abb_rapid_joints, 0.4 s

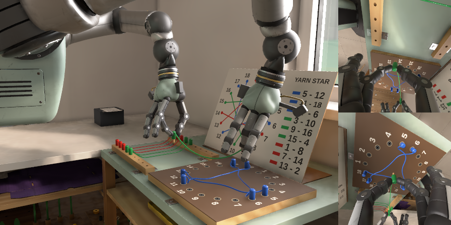R joints 114 29 -120 93 -67 35 -62, 527 -144 117, -21 17 -96, -81 -59 7, 7, tips 0 -14 144, 23 77 145, 0 11 146, -23 79 145. L joints 106 37 -103 124 -65 10 13, 429 65 115, -1 -27 -96, 97 24 -7, 7, tips 0 13 145, 23 -77 145, 0 -12 146, -23 -78 145. Torso joints 665. Base. Camera 98 -721 313, 37 91 -17, 93 -37 0
T_ROB_R: MoveAbsJ [113.9,28.9,-120.5,93.0,-66.8,34.7,-61.9], vmax, fine, tool0;
T_ROB_R: g_MoveTo 7.0;
T_ROB_R: Set_thumb [0.0,-13.7,144.3];
T_ROB_R: Set_index [23.0,77.5,144.9];
T_ROB_R: Set_middle [0.0,11.0,146.0];
T_ROB_R: Set_ring [-23.0,78.5,145.1];
T_ROB_L: MoveAbsJ [106.3,36.9,-102.8,123.8,-64.8,10.1,13.3], vmax, fine, tool0;
T_ROB_L: g_MoveTo 6.9;
T_ROB_L: Set_thumb [0.0,13.1,144.6];
T_ROB_L: Set_index [23.0,-77.2,145.2];
T_ROB_L: Set_middle [0.0,-11.5,146.1];
T_ROB_L: Set_ring [-23.0,-78.1,145.2];
Set_torso [665.4];
Set_base [0.0,0.0,0.0];

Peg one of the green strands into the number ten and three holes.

T_ROB_R: MoveAbsJ [114.3,18.0,-130.4,75.6,-68.1,45.1,-89.1], vmax, fine, tool0;
T_ROB_R: g_MoveTo 0.0;
T_ROB_R: Set_thumb [0.0,-4.4,140.0];
T_ROB_R: Set_index [23.0,77.3,145.0];
T_ROB_R: Set_middle [0.0,-4.4,139.4];
T_ROB_R: Set_ring [-23.0,78.2,145.3];
T_ROB_L: MoveAbsJ [104.9,21.7,-99.0,124.9,-65.1,2.7,41.2], vmax, fine, tool0;
T_ROB_L: g_MoveTo 0.0;
T_ROB_L: Set_thumb [0.0,3.2,139.9];
T_ROB_L: Set_middle [0.0,4.5,138.7];
T_ROB_L: Set_ring [-23.0,-77.7,145.3];
Set_base [0.1,-0.1,0.0];
